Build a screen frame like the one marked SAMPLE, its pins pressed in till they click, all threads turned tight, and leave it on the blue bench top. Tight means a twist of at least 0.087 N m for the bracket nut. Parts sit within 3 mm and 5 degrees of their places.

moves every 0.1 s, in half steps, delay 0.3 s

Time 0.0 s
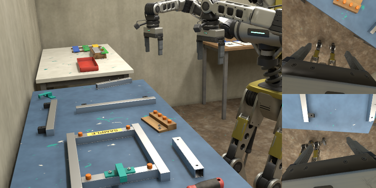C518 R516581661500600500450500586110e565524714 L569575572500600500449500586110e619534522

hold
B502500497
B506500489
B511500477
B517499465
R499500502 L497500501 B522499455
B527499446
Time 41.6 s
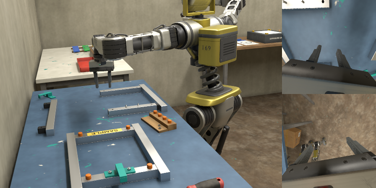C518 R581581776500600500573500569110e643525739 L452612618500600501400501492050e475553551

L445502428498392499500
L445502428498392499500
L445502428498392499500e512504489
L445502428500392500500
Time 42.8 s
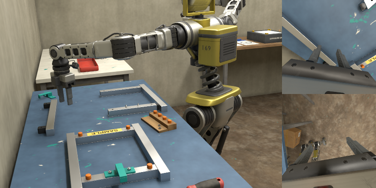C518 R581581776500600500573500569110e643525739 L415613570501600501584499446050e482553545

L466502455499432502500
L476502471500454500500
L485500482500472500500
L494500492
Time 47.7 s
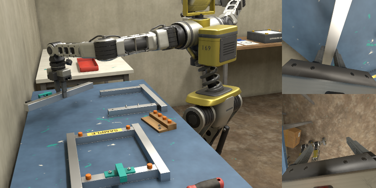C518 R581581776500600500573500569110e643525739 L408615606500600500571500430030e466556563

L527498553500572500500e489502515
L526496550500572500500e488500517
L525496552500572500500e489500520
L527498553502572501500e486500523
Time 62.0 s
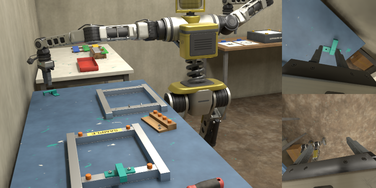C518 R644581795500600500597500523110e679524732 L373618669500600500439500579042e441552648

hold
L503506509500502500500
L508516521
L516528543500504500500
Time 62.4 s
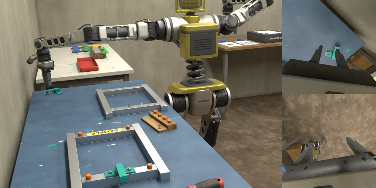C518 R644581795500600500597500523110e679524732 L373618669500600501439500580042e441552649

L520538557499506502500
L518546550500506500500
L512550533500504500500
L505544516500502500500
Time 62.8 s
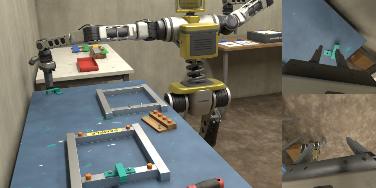C518 R644581795500600500597500523110e679524732 L374621674500600500441500580042e441553649

L502532507
L503534505
L503534505497502497460
hold
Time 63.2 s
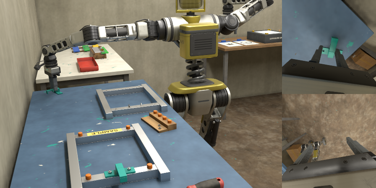C518 R645581795500600500597500523110e679524732 L377629681499600501443498582041e440554652

hold
hold
hold
hold
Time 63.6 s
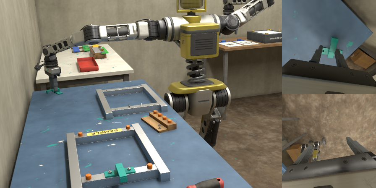C518 R645582794500600500597500523110e679524732 L377629681498600502443497582041e440553652

hold
hold
L500534500
hold
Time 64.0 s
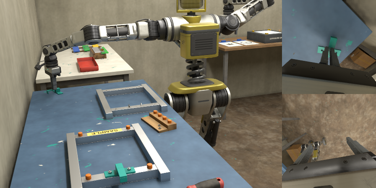C518 R645582795499600500597500523110e679524732 L377629682498600503443497582000e440554652

hold
L500526500
L500518500
L500510500
L500502500
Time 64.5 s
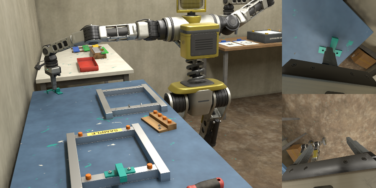C518 R645582795500600500597500523110e679525732 L377629682499600502443498582000e440554653

hold
L500502500500502500540
L500502500500500500540
L498502499500500500527
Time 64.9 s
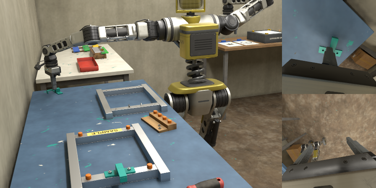C518 R644581795500600500597500523110e679525732 L377629682500600500443500582000e440554652

hold
hold
hold
L501492498
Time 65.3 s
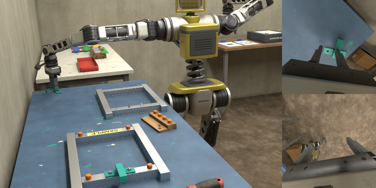C518 R644581795500600500597500523110e679524732 L377629682500600500443500582042e440554652

L501480498
L500462500
L499450502
L500456500e502502488
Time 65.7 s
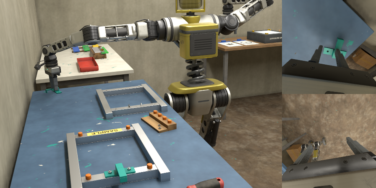C518 R644581795500600500597500523110e679524732 L377628682500600500444500583042e440553651

L501472498
L500486500
hold
hold
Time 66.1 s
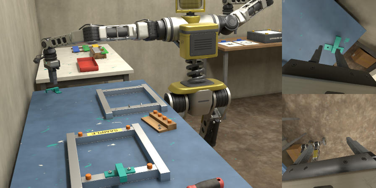C518 R644581795500600500597500523110e679525732 L377619682500600500443500582042e441553649

hold
L500502500
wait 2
L500514513
L500528527
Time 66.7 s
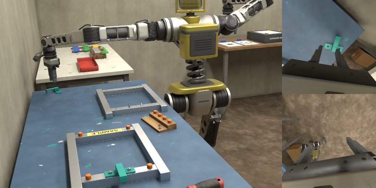C518 R644581795500600500597500523110e679525732 L377618682500600500443500582042e441553649

L499548537
L499562537
L500560527
L499546510
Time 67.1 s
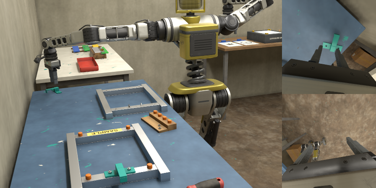C518 R644581795500600500597500523110e679525732 L377623686500600500444500583042e440554653

L499524502
L500508500500502500500
L500500500
hold
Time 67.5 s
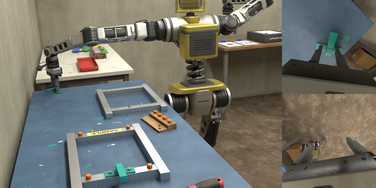C518 R644581795500600500597500523110e679525732 L377633690500600500443500582042e438556659

L500498500500500500460
L500500500500500500460
L500500500500500500460
hold
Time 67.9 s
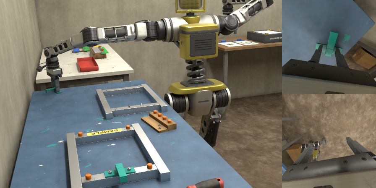C518 R644581795500600500597500523110e679525732 L377633690500600500444500583041e438556659

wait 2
L500488500
L500474500
L500448500
L500426500
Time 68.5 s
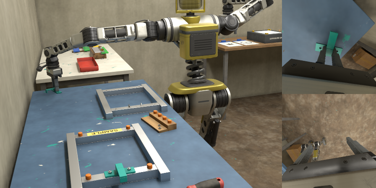C518 R644581795500600500597500523110e679525732 L377633690500600500444500583019e438556659

L500416500
L500420500
L500440500
L500464500
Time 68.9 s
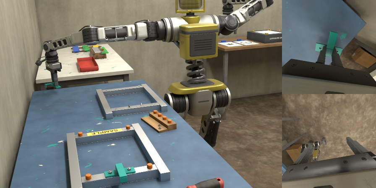C518 R644581795500600500597500523110e679525732 L377623690500600500444500583019e439554656

L500484500
hold
hold
hold
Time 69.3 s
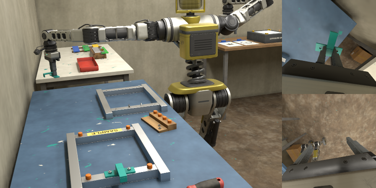C518 R644581795500600500597500523110e679525732 L377609690500600500444500583019e439553654

hold
hold
L499500502
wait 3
B499500502
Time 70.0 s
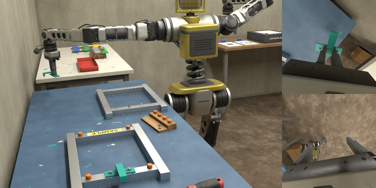C518 R644581795500600500597500523110e679525732 L377609690500600500444500583019e439553654

B498500506
L500500500 B497500513
B496500520
B495500527
R498500499 L501500498 B493500533
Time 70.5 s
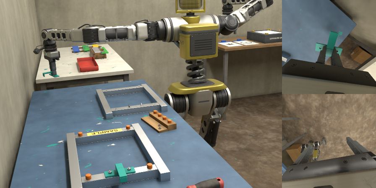C518 R643581795500600500597500524110e678525733 L377609687500600500443500582019e440553651

B492500539
L501500496 B491499545
R499500502 B490499551
R499500502 L501500498500498500500 B488499557
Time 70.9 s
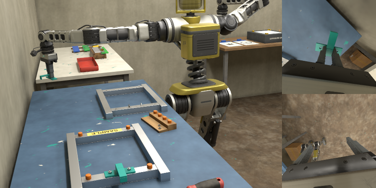C518 R634581798500600500595500531110e675525738 L377609672500600500437500578019e442553641

B487500562
B486499567
B486499571
L500498500 B485499574
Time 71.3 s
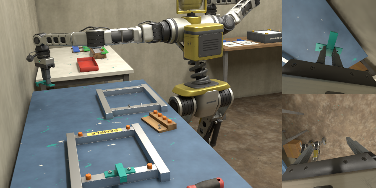C518 R616581803500600500590500544110e665524749 L381609639500600500426500568019e450553618

R500500500 B484499577
B484499580
L501498498 B483499583
B483499584
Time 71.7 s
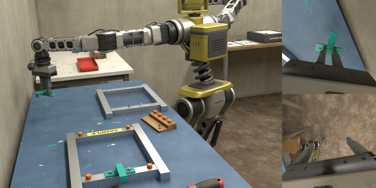C518 R590581804500600500578500562110e649524762 L394609595500600500414500550019e466553589

R500500500 B483498585
B483498586
B482499586
B482499585
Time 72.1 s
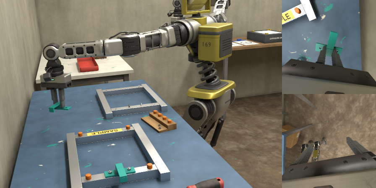C518 R556581797500600500558500581110e621524774 L425609542500600500403500525019e500553553

B483499584
B483498583
B484499581
B484499578
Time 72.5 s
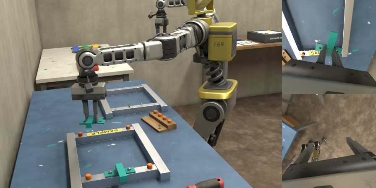C518 R528581783500600500536500593110e597524777 L466609503500600500400500499019e535553533

B485499574
B486499570
B487499566
B487499562
